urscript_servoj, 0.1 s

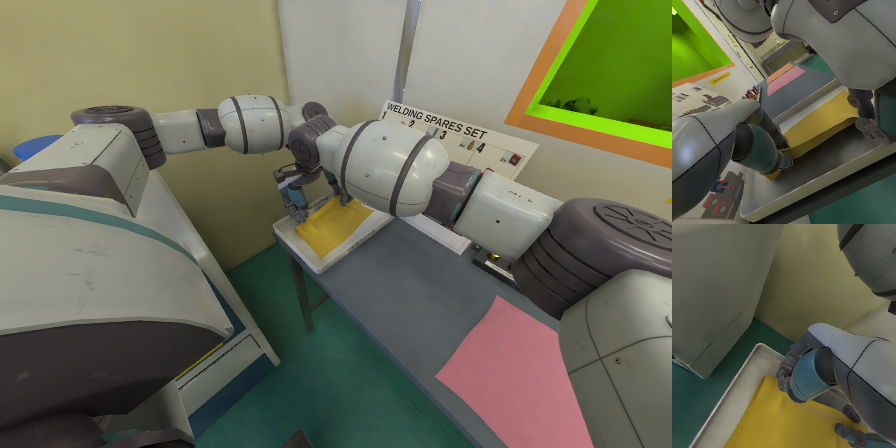R joints 116 -19 -90 81 78 -68 11, 462 479 41, 0 -23 -97, 0 97 -23, 0, tips 22 55 150, 30 67 153, 6 66 154. L joints 90 80 -65 92 134 -76 -88, 613 466 37, 0 -22 -98, -1 98 -22, 0, tips 22 -50 154, 29 -68 156, 6 -61 155. Torso joints 335. Base. Head 48 45. Camera 218 61 487, 47 53 -71, 74 -67 0
servoj([2.0268, -0.3288, -1.5791, 1.4205, 1.3681, -1.1800, 0.1897]) # right
rq_move(255) # right
set_thumb([0.022, 0.055, 0.150]) # right
set_index([0.030, 0.067, 0.153]) # right
set_middle([0.006, 0.066, 0.154]) # right
servoj([1.5774, 1.3902, -1.1303, 1.5986, 2.3461, -1.3328, -1.5367]) # left
rq_move(255) # left
set_thumb([0.022, -0.050, 0.154]) # left
set_index([0.029, -0.068, 0.156]) # left
set_middle([0.006, -0.061, 0.155]) # left
set_torso([0.335])
set_base([0.000, 0.000, 0.0000])
set_head([0.8365, 0.7849])

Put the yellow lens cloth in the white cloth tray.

servoj([2.0201, -0.3422, -1.5853, 1.3989, 1.3659, -1.1790, 0.1834]) # right
set_thumb([0.024, 0.068, 0.145]) # right
set_index([0.029, 0.058, 0.149]) # right
set_middle([0.007, 0.060, 0.151]) # right
servoj([1.5694, 1.3900, -1.1307, 1.5883, 2.3484, -1.3336, -1.5509]) # left
set_thumb([0.024, -0.078, 0.143]) # left
set_index([0.029, -0.049, 0.147]) # left
set_middle([0.007, -0.052, 0.150]) # left
set_base([0.000, 0.000, 0.0001])
